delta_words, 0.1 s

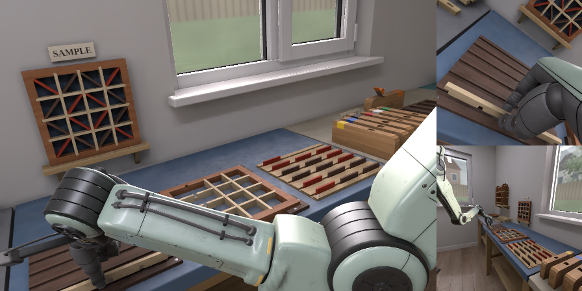R -256 412 446, -4 100 5, -39 -6 92, 0, tips 19 44 148, 22 66 150, 8 52 86, -14 48 76. Base. Camera 449, -3 37 93, 100 9 0

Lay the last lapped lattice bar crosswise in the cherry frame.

R right 3 up 21 away 4 ccw 2t501512496i502486495m500500496r500500497 B500500500
